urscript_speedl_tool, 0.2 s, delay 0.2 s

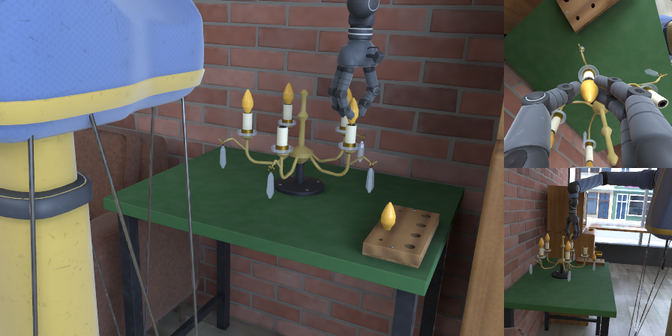R 270 262 1287, 0 100 0, -90 0 -43, 21, tips 0 -23 177, 15 19 178, -15 22 178. Base. Camera 520, 1 32 95, 100 -2 0

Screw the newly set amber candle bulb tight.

speedl(in_tool([0.004, 0.002, -0.001, 0.03, 0.01, 1.80]), a=5)
rq_move(245)
set_thumb([0.000, 0.000, 0.000])
set_index([0.000, 0.000, 0.000])
set_middle([0.000, 0.000, 0.000])
set_base([0.000, 0.000, 0.00])
